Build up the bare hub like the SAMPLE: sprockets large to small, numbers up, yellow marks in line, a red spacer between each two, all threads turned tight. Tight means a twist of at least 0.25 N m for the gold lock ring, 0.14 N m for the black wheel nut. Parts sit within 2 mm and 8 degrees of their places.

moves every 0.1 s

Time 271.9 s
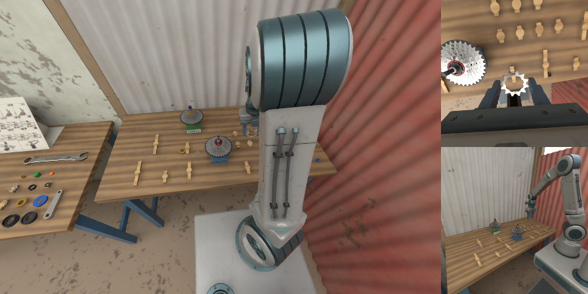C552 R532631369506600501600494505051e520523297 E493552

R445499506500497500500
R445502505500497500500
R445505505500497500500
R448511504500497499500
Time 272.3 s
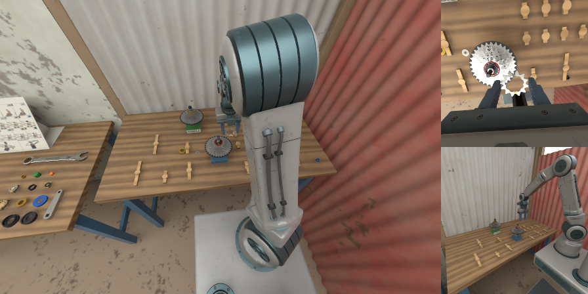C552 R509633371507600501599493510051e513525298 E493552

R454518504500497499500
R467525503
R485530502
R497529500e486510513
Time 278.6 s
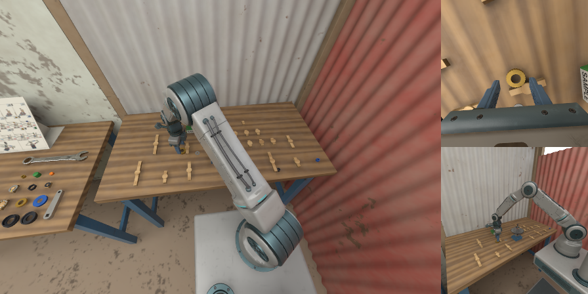C552 R447675382500600500514500599054e483557328 E493552

R500503501500496500500
R501507501500489500500
R502511501500484500500
R502513502500482500500
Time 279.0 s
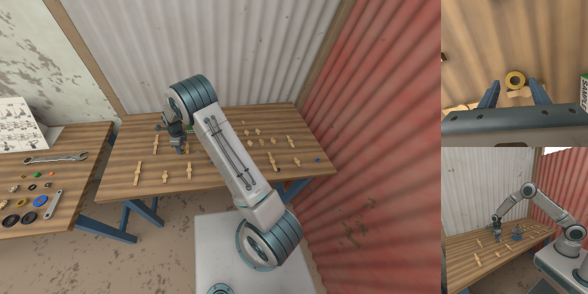C552 R447677382500600500501500600054e484559330 E493552

R501513501500486500500
R500512501500493500500
R500508500
R500504500
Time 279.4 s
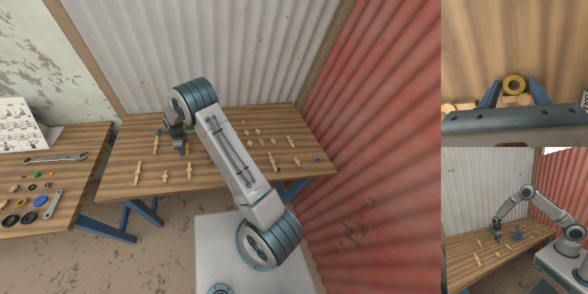C552 R447682383500600500488500599054e484562333 E493552

hold
R500500500
hold
R500500500500500500475
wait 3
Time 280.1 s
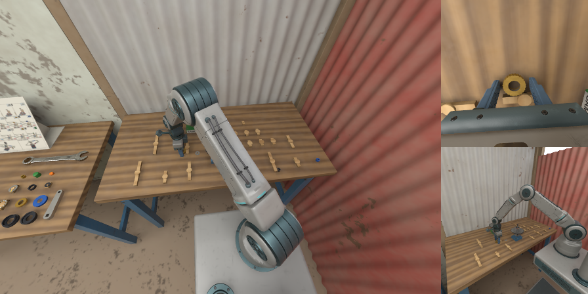C552 R447682383500600500488500599049e484562333 E493552

hold
hold
R501493500500499500500
R501481499500497500500
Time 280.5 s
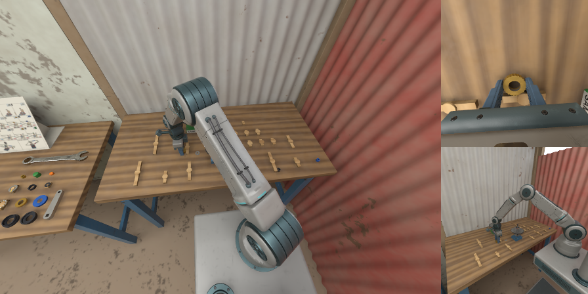C552 R447681382500600500487500599041e485561333 E493552

R503467499501493500500
R507454499501489499500
R511450497500485499500e518471484
R516451497500484500500e522470483
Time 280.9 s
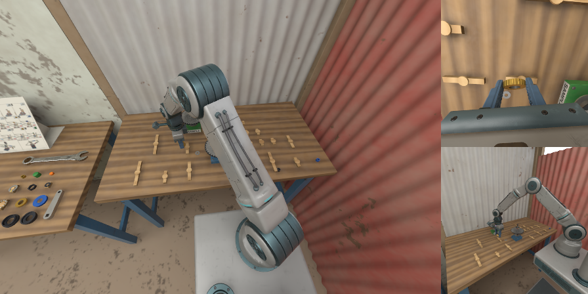C552 R450663382500600500470500595041e490551328 E493552

R522453496500484500500
R528456495500484500500
R533460494500484499500
R538465493500484499500
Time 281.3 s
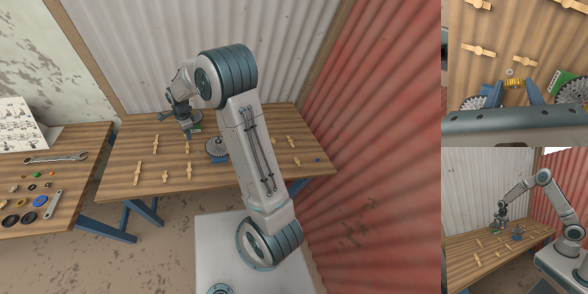C552 R462645379500600501449499586041e502539320 E493552

R542469492500484500500
R545474492499484500500
R547480491499484500500
R549486491500484499500
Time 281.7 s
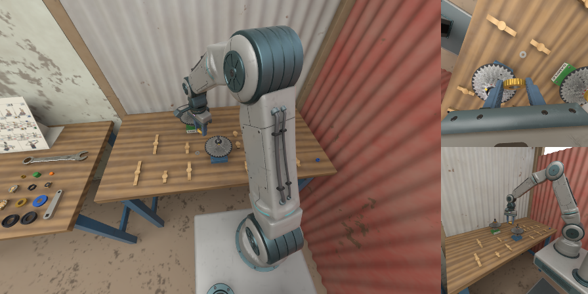C552 R481635376500600500431500572041e515530312 E493552

R549493491500484499500
R546501491500485499500
R535511494500488500500
R519521497500492500500
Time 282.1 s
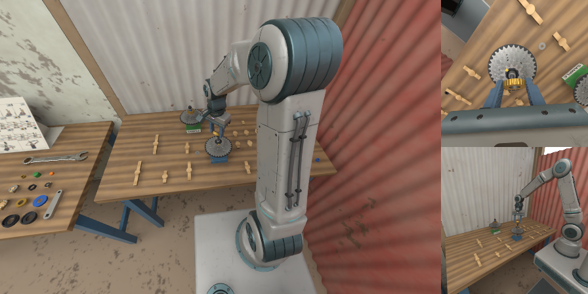C552 R498637373500600501418500557041e523526307 E493552

R506525499
R500522500
R500513500
hold
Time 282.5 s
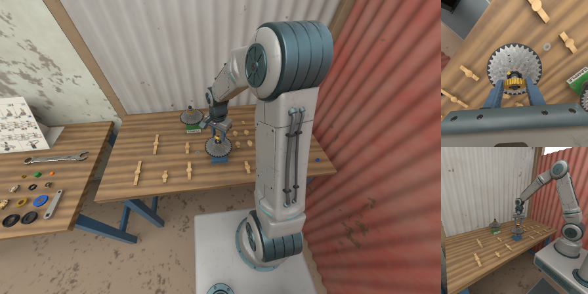C552 R498644373500600501417500556041e523528311 E493552

hold
R499502501
hold
R499502501503500498500
